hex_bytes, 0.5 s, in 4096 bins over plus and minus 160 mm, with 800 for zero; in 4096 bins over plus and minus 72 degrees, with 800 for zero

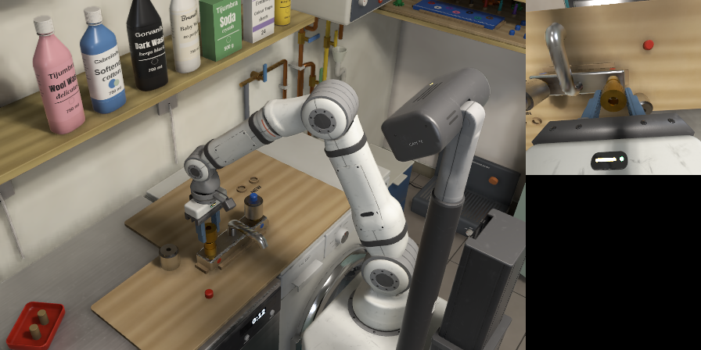R -143 1024 1098, 1 100 0, -62 0 -78, 41. Base. Camera 1147, 0 61 80, 100 0 0

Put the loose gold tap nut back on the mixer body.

8047FC837800800800B68800800800
